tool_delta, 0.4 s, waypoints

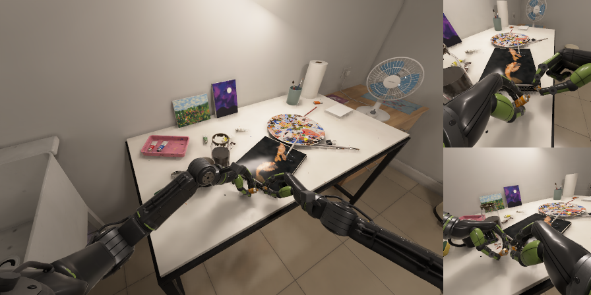R 156 512 381, -69 66 30, 18 -24 95, 7, tips 15 36 125, 24 59 126, 6 57 125, -10 41 59, -22 41 53. L 102 546 401, 55 80 -24, -40 0 -92, 18, tips 15 -29 124, 24 -62 126, 6 -62 125, -10 -41 59, -22 -40 53. Camera 589, 0 65 76, 100 0 0

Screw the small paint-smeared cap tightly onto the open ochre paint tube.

R499500499500500500493t501506498i499496499m500498499r500500500l500500500 L502500500500500500485t500492499i499504499m501503500r500501500l500500500
